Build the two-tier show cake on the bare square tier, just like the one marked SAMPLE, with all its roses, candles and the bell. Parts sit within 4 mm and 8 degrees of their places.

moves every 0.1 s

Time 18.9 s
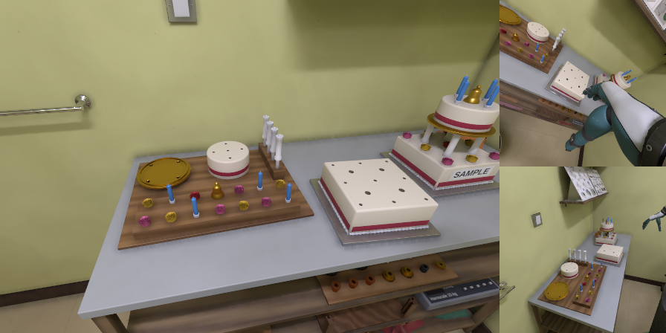C535 R591538300500600500498500600096t515488623i521606624m504606625r487607622l472604602e617519205 E499527

R498498500
hold
Ri501500500r500489501l500498501
Ri502500500m501500500r500458494l502476507
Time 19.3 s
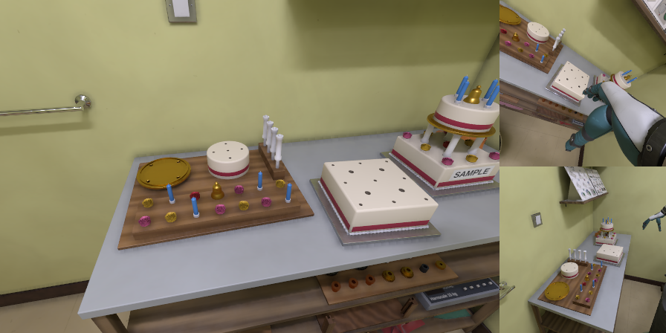C535 R591538300500600500498500600096t515488623i521606624m504606625r487604622l472604603e617519205 E499527

Rm502500500r502436467l506446496
Rm502500500r503449447l507439468
Ri501500500r502476456l504462454
Rl502488463
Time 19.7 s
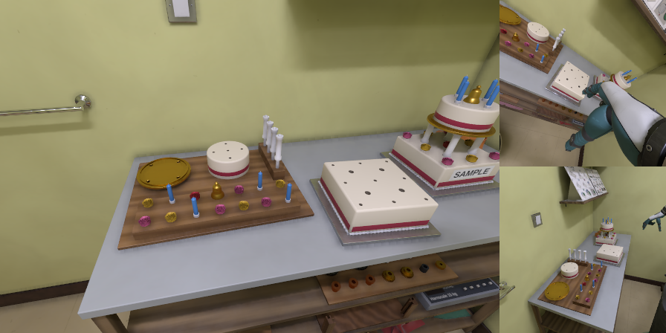C535 R591538300500600500498500600096t515488623i523605624m506606625r490540574l478538577e617519205 E499527

Rl500500483
Rr500501495l501500494
R498496500r500500498
R498491500r500500498e502496500
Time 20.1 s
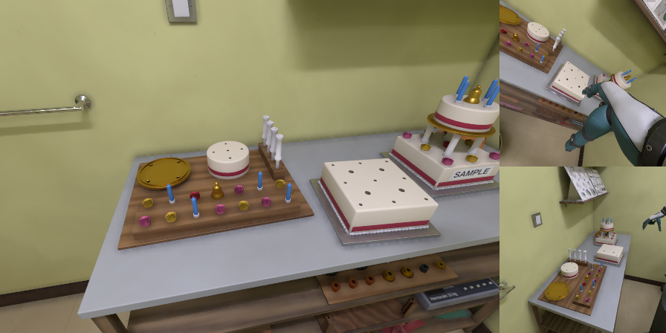C535 R591538300500600500498500600096t515488623i524605624m506606625r490540568l479539560e616519205 E499527

R498485499r500500499e502490500
R498479499e502483499
R498476499e500476498
R498471500e495466495
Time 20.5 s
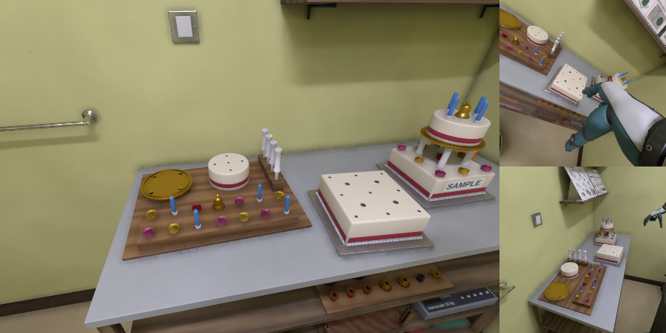C533 R591539304500600500498500600096t515488623i524605624m506606625r490540567l479539559e615519207 E499527

R498468501501500500500e490459493
R498470501e491464494
R498476501e498475498
R498480501500500500500e503481501
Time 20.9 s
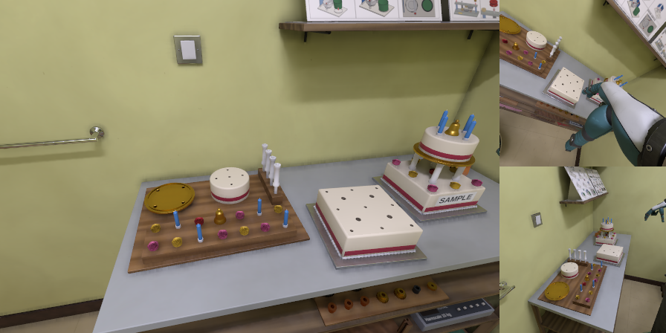C531 R591537307500600501498499600096t515488623i524605624m506606625r490540567l479539559e611512207 E499527

R499478502e502478500
R499478501e503478501
R498477501e502478500
R497478501e503479501
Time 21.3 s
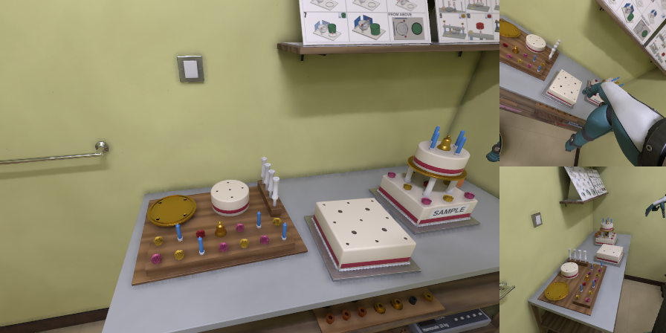C530 R591539311500600501498499600096t515488623i524605624m506606625r490540567l479539559e609512210 E499527

R498477502e502478501
R498477502e502478501
R499477502e502478501
R498479501e504481501
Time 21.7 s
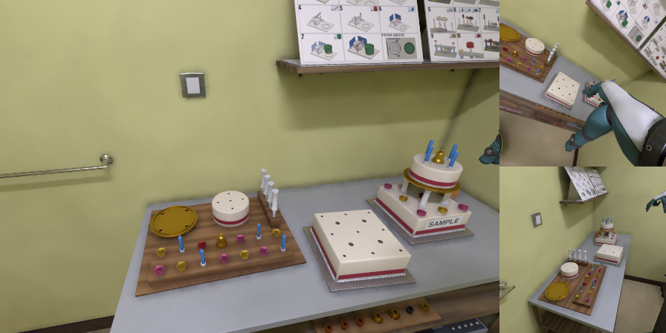C529 R591539313500600501498499600096t515488623i524605624m506606625r490540567l479539559e608510212 E499527

R498480501e504482502
R498480501e504483502
R498479502e503481502
R498480502e504483502
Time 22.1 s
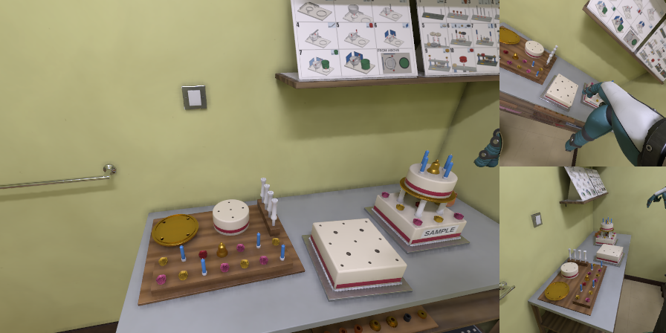C528 R591540315500600501498499600096t515488623i524605624m506606625r490540567l479539559e608510213 E499527

R498480502499500500500e505484502
R498481501e508487503
R499483502e512492504
R498488502e510497503
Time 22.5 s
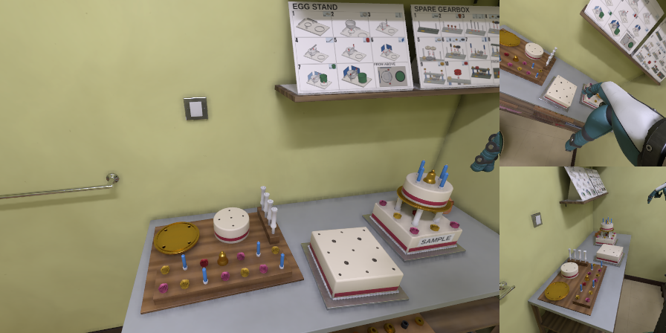C528 R591542315500600500498500600096t515488623i524605624m506606625r490540567l479539559e609510214 E499527

hold
hold
hold
hold
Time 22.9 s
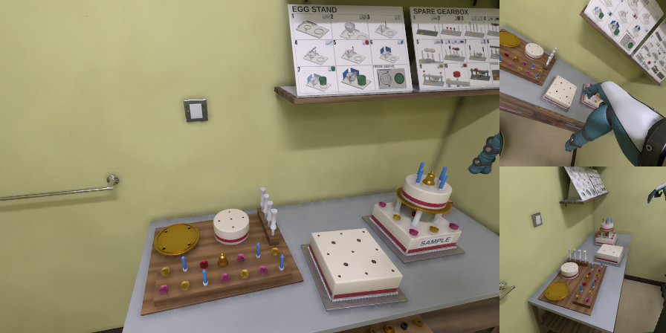C528 R591543316500600500498500600096t515488623i524605624m506606625r490540567l479539559e610511215 E499527

hold
hold
E493503
E471512
E439525
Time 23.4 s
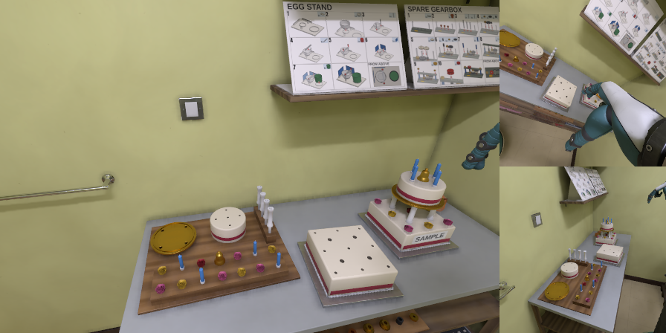C529 R588542319500600500495500600096t515488623i524605624m506606625r490540567l479539559e610510219 E497528

E407539
E388547
E386547
E404540
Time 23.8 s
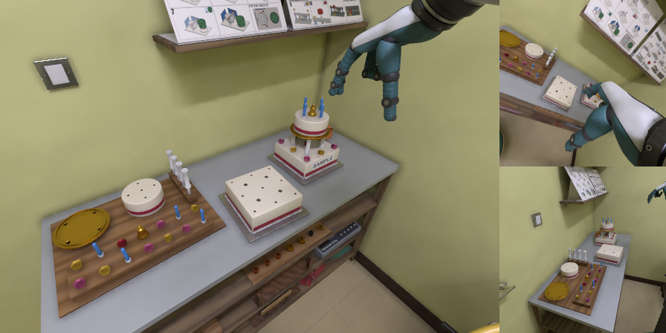C539 R540538348500600500453500588096t515488623i524605624m506606625r490540567l479539559e603506267 E472539

E437526
hold
hold
hold
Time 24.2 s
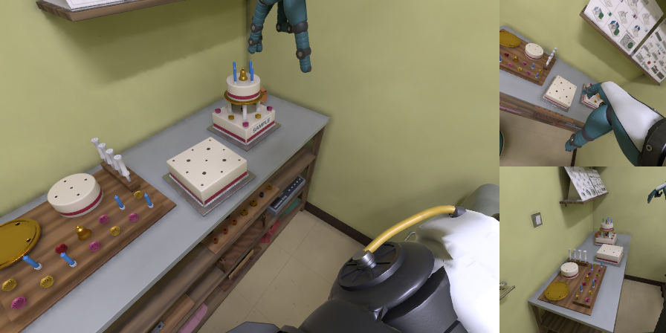C544 R513536355500600500435500576096t515488623i524605624m506606625r490540567l479539559e592504289 E459544

hold
hold
hold
R498497500t500503501i500496501m500496500
R498496500t500512501i500485501m500488500
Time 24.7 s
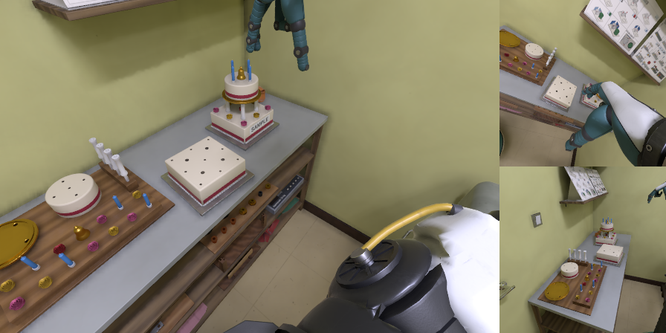C544 R513536355500600500435500576096t515489623i524603625m506604625r490540567l479539559e591504289 E459544

Rm500488500
Rt500513500i500489500m500488500
Rt500511500i500489500m500488500
Rt500513500i500488500m500488500
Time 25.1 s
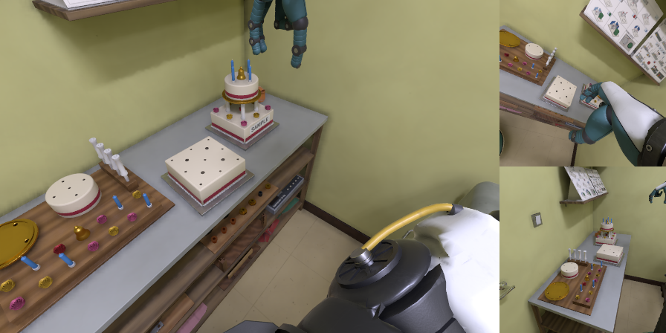C544 R513535355500600500435500576065t515506624i524585626m506587625r490540567l479539559e591503288 E459544

Rt500514500i500489500m500488500
Rt500512500i500495500m500488500
Rt500503500i500495500m500495500
R496496499t500502500i500496500m500496500
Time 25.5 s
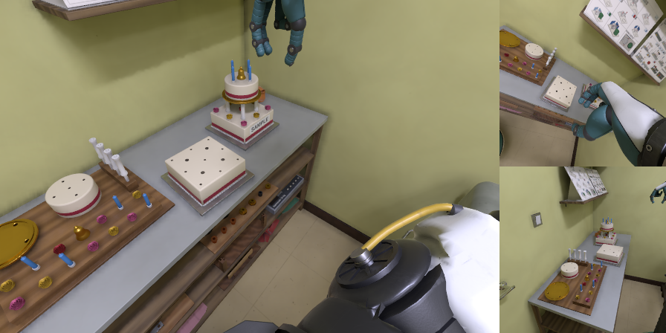C544 R512535355500600500435500576044t515517624i524576626m506576625r490540567l479539559e591503288 E459544

R495496499t500499500i500499500
Rt500507499i500497499m500495499r500501498l500500499
Rt500503500i500499500m500499500r500500499l500501500
Rt500506499i500496499m500497499r500500499
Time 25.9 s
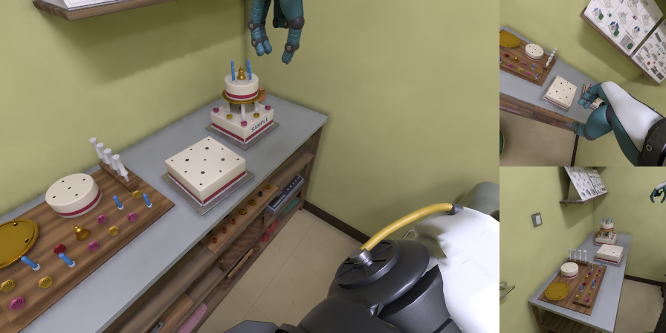C544 R512535355500600500435500576037t515521624i524573625m506573625r490540566l479539559e590500287 E459544

Rt500499500i500501500m500501500l500500501
Ri500501500
R498498500
R498499502
R498501504501499500500
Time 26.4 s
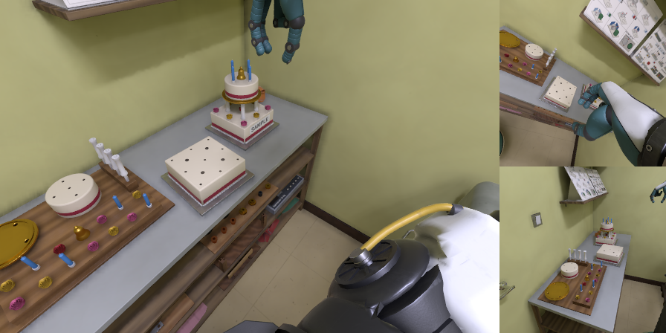C544 R512535355500600500435500576038t515520624i524574625m506573625r490540566l478539560e590501287 E459544

R499503507
R499504509501498500500
R499505512502498500500
R499507514502498500500
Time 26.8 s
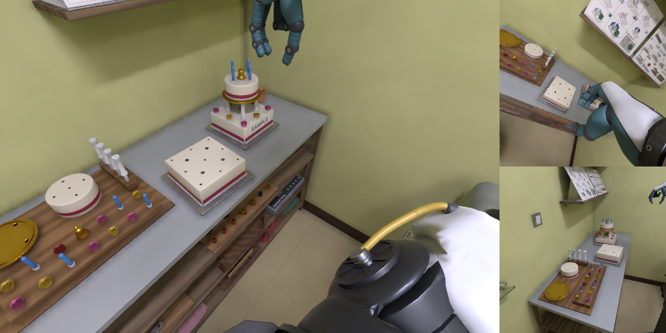C544 R512537359500600502433499574038t515520624i524574625m506573625r490540566l478539560e592506292 E459544

R499508516502498500500
R499510518502498500500
R498513519502498500500
R498515520503498500500
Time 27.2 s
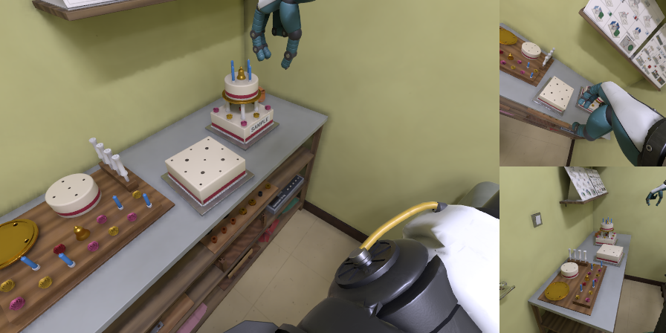C544 R513542366499600504431497572038t515520624i524574625m506573625r490540566l478539560e593516301 E459544

R497517522
R497519523503499501500
R496522523
R495525523503500501500
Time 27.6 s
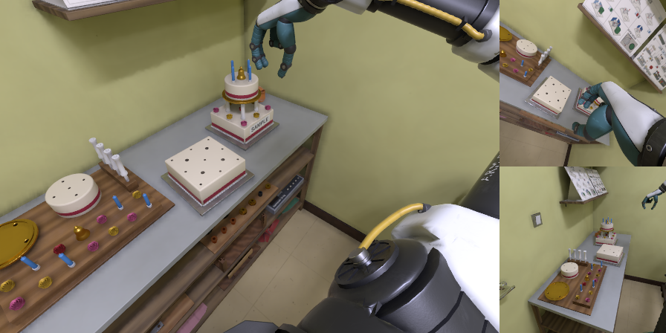C544 R512550375498600507430493571038t515520624i524574625m506573625r490540566l478539560e593531311 E459544

R494527524
R492529522502501501500e489548521
R493530521e486554519
R490533519501502501500e482561519
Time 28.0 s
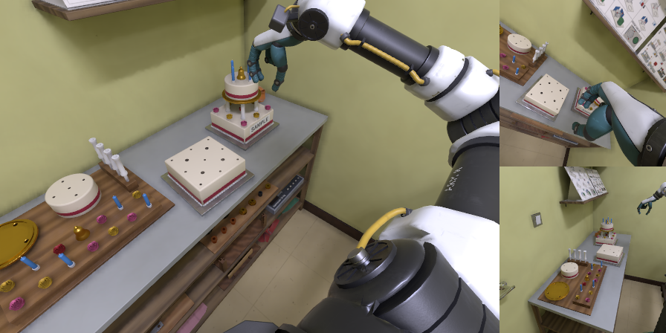C544 R511561384497599510430491571038t515520624i524574625m506573625r490540566l478539560e588551320 E459544

R490534518501503501500e480550513
R488537515501503501500
R488537512500503500500
R488536509500504500500
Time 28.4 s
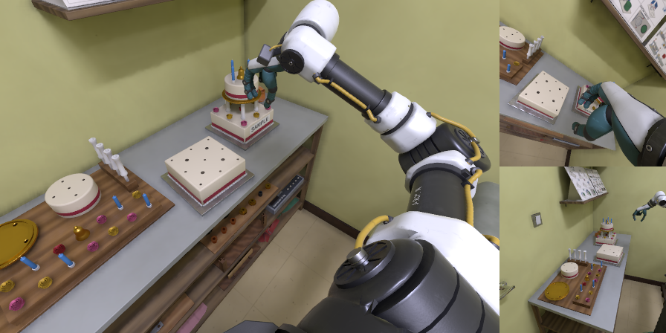C544 R507578391496599510434489574038t515520624i524574625m506573625r490540566l478539560e580571324 E459544

R487537506499504500500
R487537504498504499500
R486536501498504499500
R486534499498504499500
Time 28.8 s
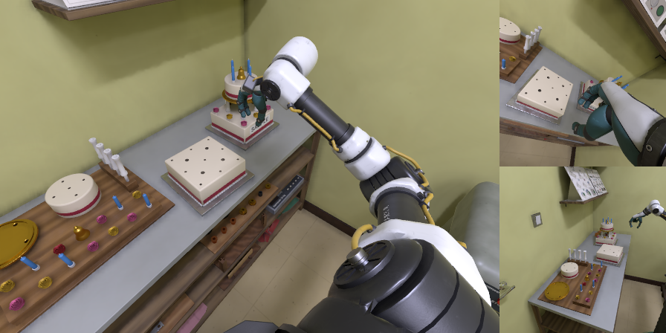C544 R502594394496600508438492578038t515520624i524574625m506573625r490540566l478539560e569590324 E459544

R487532497498504499500
R487530495498504499500
R487528493498503499500
R488524493497503499500
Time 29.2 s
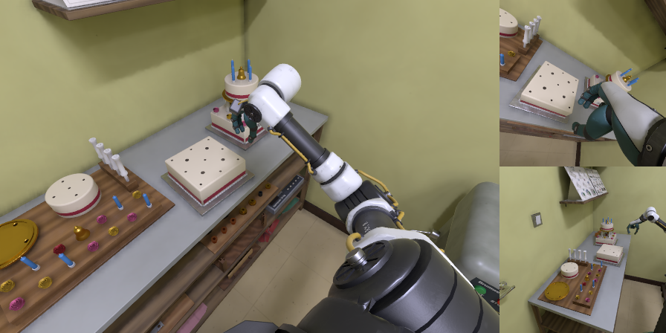C544 R497607392498600505442495581038t515520624i524574625m506573625r490540566l478539560e559602320 E459544

R490521493497503499500
R490517493498503499500
R492515492498502499500
R493511493499501499500
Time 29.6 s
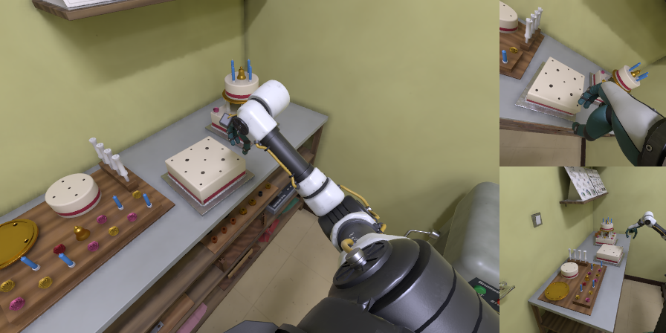C544 R494615390499600501445499584038t515520624i524574625m506573625r490540566l478539560e552609317 E459544

R495508495499501499500
R496505496
hold
hold
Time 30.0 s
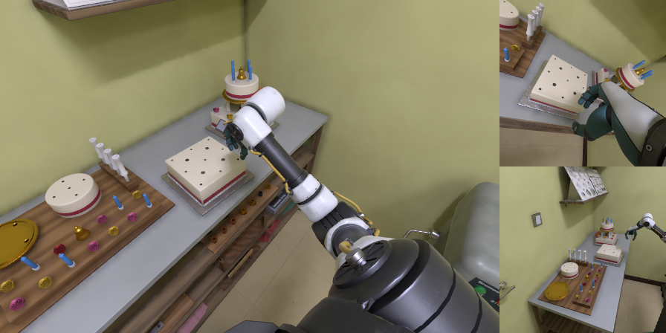C544 R492618388500600500446500584038t515520624i524574625m506573625r490540566l478539560e549612315 E459544

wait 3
R500498498
R501498498
hold
hold
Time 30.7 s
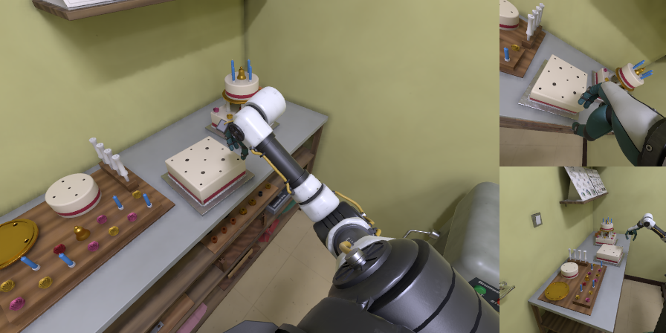C544 R493618388500600500446500584038t515520624i524574625m506573625r490540566l478539560e550612315 E459544

hold
B501500503
B507500514
B516499530
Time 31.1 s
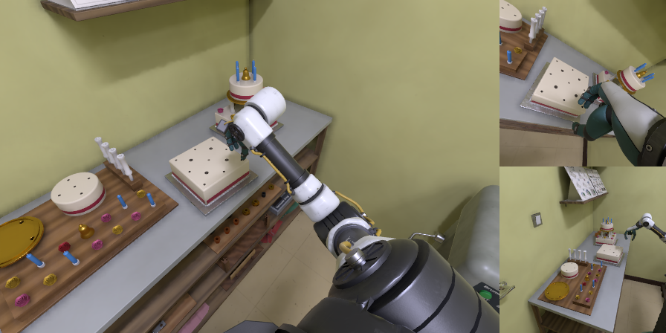C544 R492617389499600500446499584038t515520624i524574625m506573625r490540566l478539560e550612316 E459544

B525499547
B531500558
B534500563
B533500561
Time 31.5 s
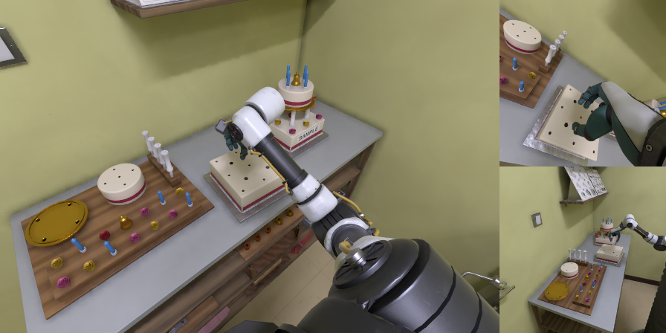C545 R492618388500600500446500584038t515520624i524574625m506573625r490540566l478539560e552612312 E459544

B529500554
B522500542
B513500525
hold
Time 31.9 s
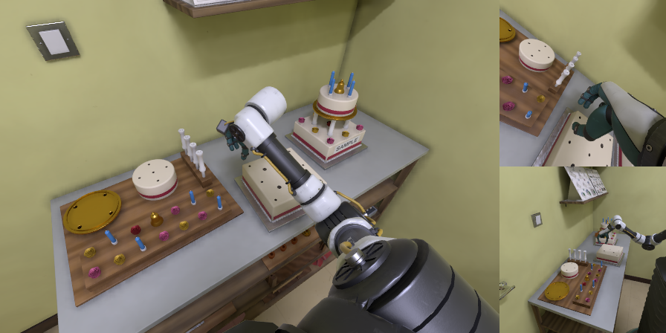C545 R493618387500600500446500584038t515520624i524574625m506573625r490540566l478539560e552611314 E459544

hold
hold
hold
hold
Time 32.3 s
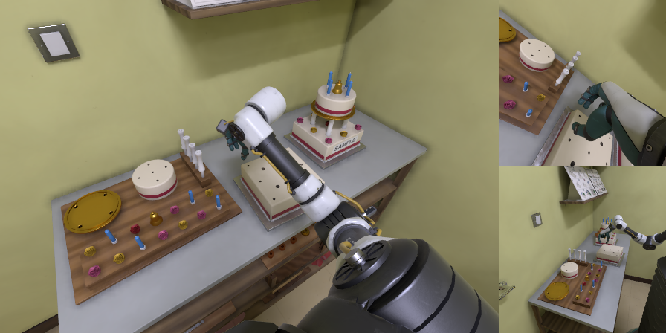C544 R493618388500600500446500584038t515520624i524574625m506573625r490540566l478539560e549612316 E459544

hold
hold
hold
hold
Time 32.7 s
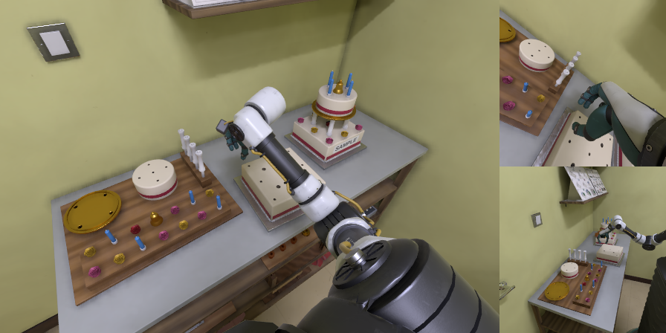C544 R493618388500600500446500584038t515520624i524574625m506573625r490540566l478539560e550612315 E459544

R490508498
R479520498
R470533497
R467540497
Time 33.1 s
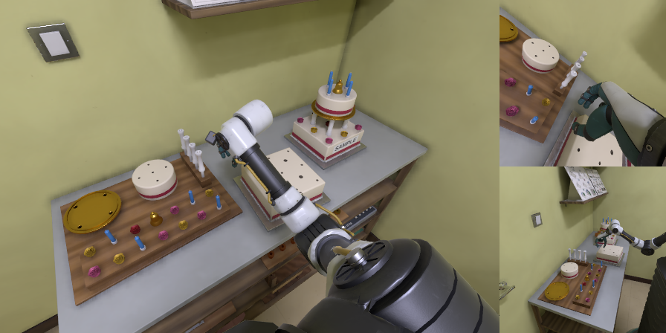C544 R484628388500600500446500584038t515520624i524574625m506573625r490540566l478539560e539617311 E459544

R467545497
R468545498
R470545497
R472543497
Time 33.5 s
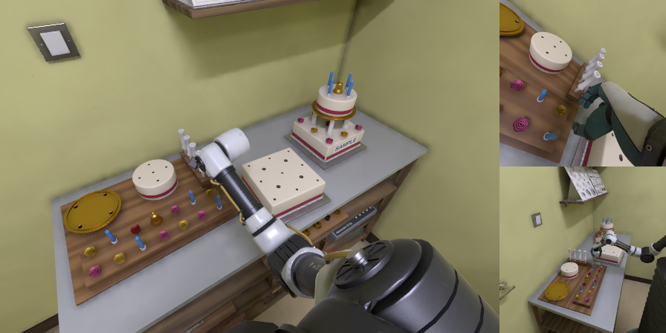C544 R473645388500600499446500584038t515520624i524574625m506573625r490540566l478539560e524623303 E459544

R478537497
R483530498
R491516499
hold
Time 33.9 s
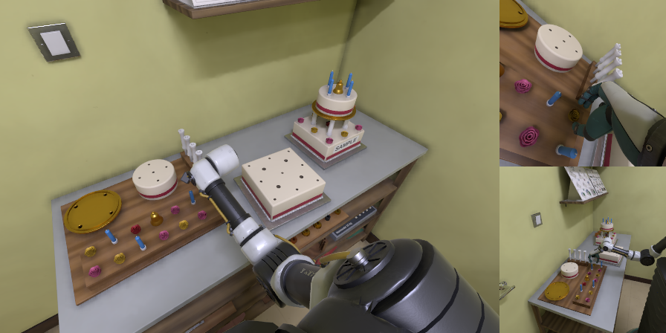C544 R466658387500600499446500584038t515520624i524574625m506573625r490540566l478539560e518625299 E459544

hold
hold
hold
R499502500
R499506501
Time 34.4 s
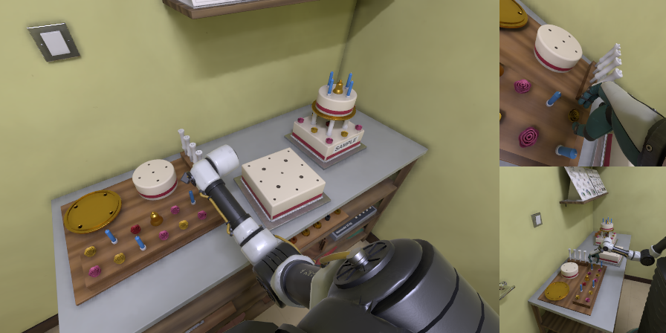C544 R466658388500600500446500584038t515520624i524574625m506573625r490540566l478539560e517625299 E459544

R499510500
R499512499
R500512498
R500508499
